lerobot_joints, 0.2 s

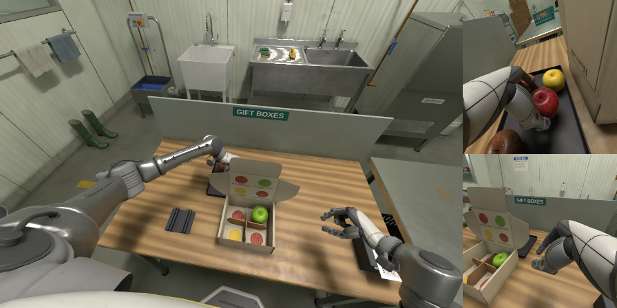R joints -3 73 -47 129 -22 -17 112, 427 -223 206, 12 60 -79, 97 9 22, 6, tips 16 35 135, 17 66 136, 7 47 80, -11 44 71. L joints 40 35 -48 80 88 -57 -35, 619 111 73, -22 -17 -96, -36 93 -8, 43, tips 12 -10 134, 17 -91 135, 7 -47 75, -11 -44 66. Torso joints 880. Camera 133 18 779, 66 17 -73, 24 -97 0
{"right_j1.pos": -3.5, "right_j2.pos": 73.3, "right_j3.pos": -47.3, "right_j4.pos": 129.0, "right_j5.pos": -22.1, "right_j6.pos": -17.3, "right_j7.pos": 112.2, "right_grip.pos": 5, "right_thumb_x.pos": 15.9, "right_thumb_y.pos": 34.8, "right_thumb_z.pos": 134.8, "right_index_x.pos": 16.8, "right_index_y.pos": 65.8, "right_index_z.pos": 135.7, "right_middle_x.pos": 6.8, "right_middle_y.pos": 47.4, "right_middle_z.pos": 80.1, "right_ring_x.pos": -10.9, "right_ring_y.pos": 43.6, "right_ring_z.pos": 70.8, "left_j1.pos": 39.8, "left_j2.pos": 34.5, "left_j3.pos": -48.1, "left_j4.pos": 79.6, "left_j5.pos": 88.5, "left_j6.pos": -57.2, "left_j7.pos": -35.4, "left_grip.pos": 41, "left_thumb_x.pos": 12.0, "left_thumb_y.pos": -10.3, "left_thumb_z.pos": 134.0, "left_index_x.pos": 16.9, "left_index_y.pos": -91.3, "left_index_z.pos": 135.3, "left_middle_x.pos": 6.6, "left_middle_y.pos": -46.8, "left_middle_z.pos": 74.8, "left_ring_x.pos": -10.8, "left_ring_y.pos": -43.8, "left_ring_z.pos": 66.1, "t1.pos": 880.3}

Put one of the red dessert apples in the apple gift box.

{"right_j1.pos": -3.4, "right_j2.pos": 73.3, "right_j3.pos": -47.3, "right_j4.pos": 129.1, "right_j5.pos": -22.1, "right_j6.pos": -17.4, "right_j7.pos": 112.2, "right_grip.pos": 5, "right_thumb_x.pos": 16.0, "right_thumb_y.pos": 34.2, "right_thumb_z.pos": 134.9, "right_index_x.pos": 16.8, "right_index_y.pos": 65.9, "right_index_z.pos": 135.7, "right_middle_x.pos": 6.8, "right_middle_y.pos": 47.2, "right_middle_z.pos": 79.6, "right_ring_x.pos": -11.0, "right_ring_y.pos": 43.6, "right_ring_z.pos": 70.9, "left_j1.pos": 40.5, "left_j2.pos": 37.7, "left_j3.pos": -47.4, "left_j4.pos": 82.5, "left_j5.pos": 90.0, "left_j6.pos": -60.8, "left_j7.pos": -28.2, "left_grip.pos": 27, "left_thumb_x.pos": 12.7, "left_thumb_y.pos": -24.9, "left_thumb_z.pos": 133.0, "left_index_x.pos": 17.8, "left_index_y.pos": -77.0, "left_index_z.pos": 134.3, "left_middle_x.pos": 6.6, "left_middle_y.pos": -46.8, "left_middle_z.pos": 71.8, "left_ring_x.pos": -10.8, "left_ring_y.pos": -44.8, "left_ring_z.pos": 63.1, "t1.pos": 880.4}
